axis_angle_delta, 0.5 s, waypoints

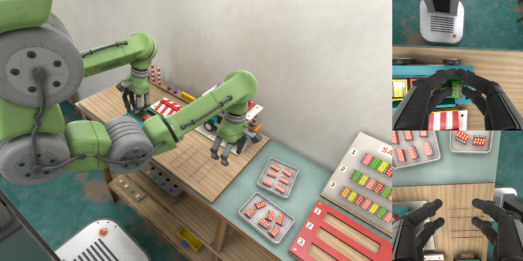R 462 -322 124, 0 0 -100, -100 -1 0, 50, tips 19 -33 147, 18 33 147, -18 33 147, -18 -33 147. L 410 79 108, -20 13 -97, -2 99 13, 0, tips 18 5 146, 18 -8 146, -18 -16 146, -18 16 147. Base. Camera -24 -585 732, 56 46 -69, 66 -75 4

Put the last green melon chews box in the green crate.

right position: 0.1 0.0 0.0; gripper: 5.0; index: 0.0 0.0 0.0; middle: 0.0 0.0 0.0; ring: 0.0 0.0 0.0
left position: 0.0 -0.1 -0.2; rotation: -1.00 -0.01 -0.01 4.0; gripper: 0.0; thumb: 0.0 -0.2 -0.1; index: 0.0 0.5 -0.2; middle: 0.0 0.4 -0.1; ring: 0.0 -0.5 -0.2
base: 0.0 0.0 0.0
